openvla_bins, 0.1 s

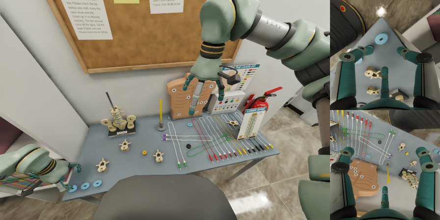R 127 -44 410, 0 72 69, -100 1 -1, 142, tips 0 -82 147, 71 41 147, -71 41 147. L -468 337 543, 0 72 69, -100 0 0, 62, tips 0 39 147, 33 -19 146, -34 -20 147. Base. Camera 1471, 0 -72 -69

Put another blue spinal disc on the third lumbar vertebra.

128 128 128 128 128 128 255 128 128 128 128 128 128 128 128 128 126 131 127 128 128 128 111 128 128 128 128 128 128 128 128 128 128 128 128
